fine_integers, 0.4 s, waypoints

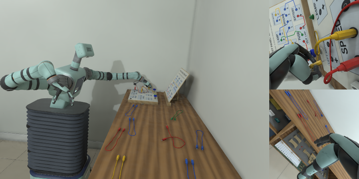R 244 -551 192, -1 -15 -99, 100 -1 -1, 81, tips 13 -10 103, 18 89 104, 3 90 105. L 724 546 73, 44 60 -67, -81 59 -1, 1, tips 14 -29 91, 15 -47 92, 6 -38 52. Base. Camera 671 -1568 543, -5 97 -23, 100 7 7
24411,-55078,19171,21598,21396,-1762,8060,1262,-1035,10330,1782,8898,10428,339,8962,10528,72450,54633,7314,-10724,20932,4667,137,1404,-2866,9057,1536,-4679,9245,550,-3847,5239,0,0,0

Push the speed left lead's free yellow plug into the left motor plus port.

24413,-55028,19195,21598,21395,-1760,8060,1262,-1035,10330,1782,8898,10428,339,8962,10528,72789,55229,5984,-10762,20897,4575,21,1639,-4462,8164,1851,-3181,8246,551,-3849,5155,1,59,1
